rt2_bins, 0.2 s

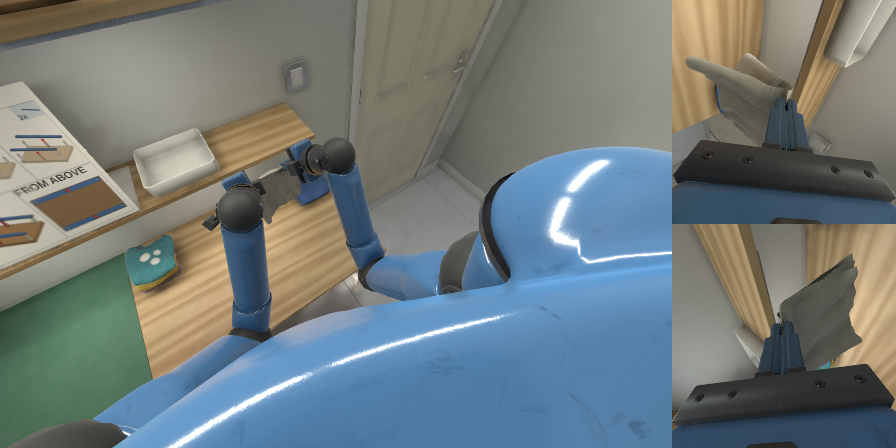R 569 -91 382, 70 39 -60, -60 -15 -79, 3. L 539 33 384, 80 -2 -60, 60 15 79, 2. Base. Camera 93 -29 855, 45 -20 -87, -41 -91 0

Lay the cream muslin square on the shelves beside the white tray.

0 128 128 128 128 128 128 255 128 128 128 128 128 128 255 134 121 136
